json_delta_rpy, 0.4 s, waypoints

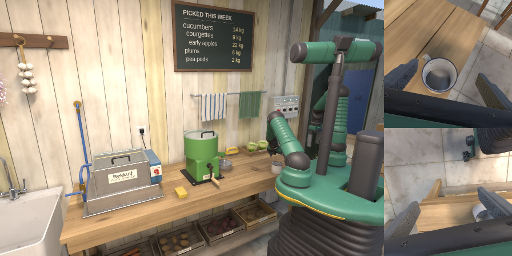R 284 -435 1150, 0 0 -100, 0 100 0, 110. L 472 -300 1009, 12 -63 -76, -98 -19 0, 110. Base. Camera -398 1087 1643, 82 -52 -25, -54 -84 -2

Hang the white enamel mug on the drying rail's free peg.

{"right": {"position": {"x": 0.0, "y": -0.1, "z": -0.1}}, "left": {"position": {"x": 15.1, "y": -12.9, "z": -90.2}, "rotation": {"roll": 0.2, "pitch": 0.1, "yaw": 1.8}}}
